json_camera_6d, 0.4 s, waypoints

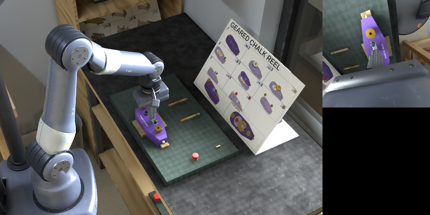R -33 27 1639, 1 71 71, -89 33 -32, 0. Base. Camera 1273, 0 -71 -71
{"arm": {"position": [-0.033, 0.027, 1.639], "rotation": [0.465, 0.622, -0.630, -0.885, 0.334, -0.324], "gripper": 0.000}, "base": [0.000, 0.000, 0.000]}

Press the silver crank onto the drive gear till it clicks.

{"arm": {"position": [-0.034, 0.035, 1.647], "rotation": [0.469, 0.622, -0.627, -0.883, 0.337, -0.326], "gripper": 0.000}, "base": [0.000, 0.000, 0.000]}
